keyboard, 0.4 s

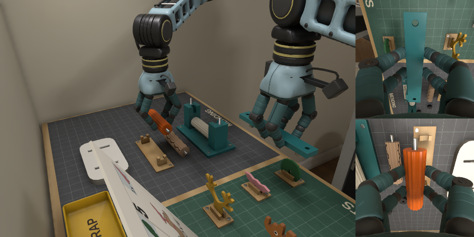R -58 313 594, -1 100 0, -89 -1 -46, 22, tips 19 -18 129, 19 20 130, -19 19 130, -19 -19 130. L 177 251 412, 0 100 0, -89 1 -45, 19, tips 19 17 130, 19 -17 130, -19 -18 130, -19 17 130. Base. Camera 411, -1 46 89, 100 3 0

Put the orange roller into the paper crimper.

R> d81 r4 w43 x15 L> x15
